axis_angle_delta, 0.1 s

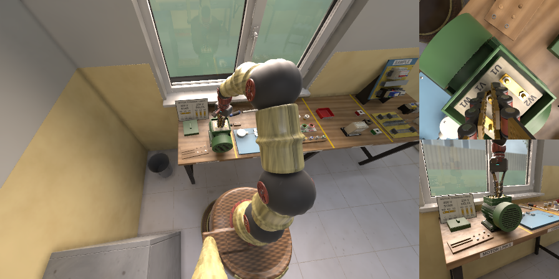R 599 44 204, -1 0 -100, 71 70 0, 6. Camera 45 185 950, 51 -6 -86, -11 -99 0

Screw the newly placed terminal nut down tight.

position: 0.1 0.0 0.1; rotation: 0.00 0.00 -1.00 30.5; gripper: 0.0
